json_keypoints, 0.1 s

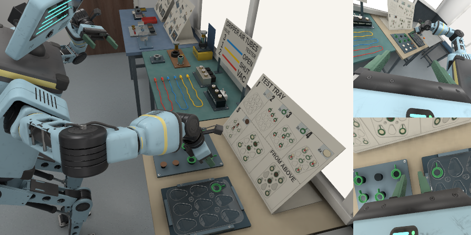R 595 -475 65, 46 -8 -88, -17 -99 0, 30. L 396 112 297, 30 -89 -35, -84 -42 35, 110. Base. Camera 238 -961 735, 33 70 -63, 91 -42 0
{"right": {"points": [539.7, -464.7, 171.6, 599.2, -449.9, 65.4, 590.5, -499.6, 65.6]}, "left": {"points": [359.9, 219.1, 338.9, 340.9, 85.3, 319.8, 450.3, 139.4, 274.9]}, "base": [0.0, 0.0, 0.000]}

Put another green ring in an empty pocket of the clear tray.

{"right": {"points": [535.7, -420.3, 163.6, 593.0, -403.2, 56.6, 585.7, -453.1, 56.5]}, "left": {"points": [360.0, 219.1, 338.9, 341.1, 85.3, 319.8, 450.5, 139.4, 274.9]}}
